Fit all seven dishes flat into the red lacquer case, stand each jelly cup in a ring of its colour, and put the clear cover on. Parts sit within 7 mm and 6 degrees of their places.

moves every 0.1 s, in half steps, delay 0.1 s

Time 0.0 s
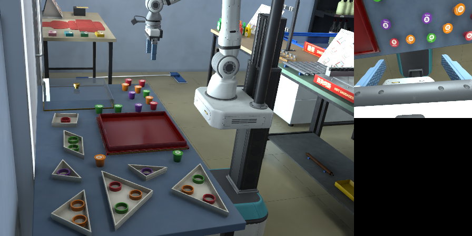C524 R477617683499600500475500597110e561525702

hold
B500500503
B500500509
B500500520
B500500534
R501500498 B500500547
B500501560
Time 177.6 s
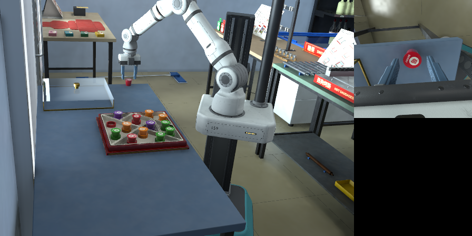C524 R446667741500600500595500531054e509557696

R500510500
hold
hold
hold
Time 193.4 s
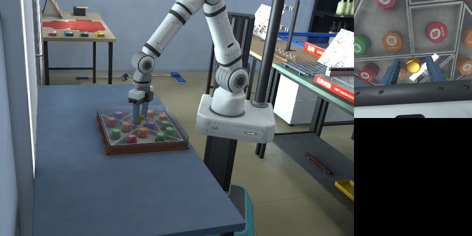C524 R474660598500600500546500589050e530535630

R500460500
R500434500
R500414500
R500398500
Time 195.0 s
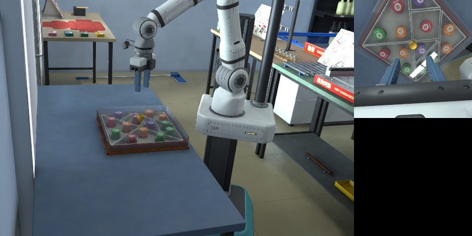C524 R474627598500600500546500589050e546528639

hold
hold
hold
hold
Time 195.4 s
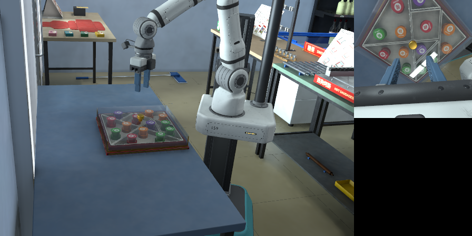C524 R474627598500600500546500589050e546528639

done
